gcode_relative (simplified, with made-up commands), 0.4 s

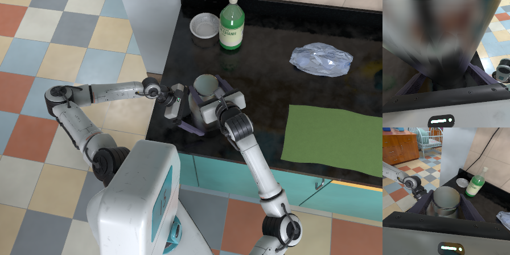R 420 334 298, 15 85 -50, 99 -17 0, 82. L 406 337 48, 49 -50 -71, -71 -71 0, 122. Camera 128 -137 1279, 16 35 -92, 83 -55 -6

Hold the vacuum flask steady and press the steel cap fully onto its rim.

T1 G91 G1 X-0.1 Y0.1 Z14.4 A0.6 B-0.2 C0.2 S72.4
T2 G91 G1 X0.0 Y0.0 Z0.0 A0.0 B0.0 C0.0 S111.4
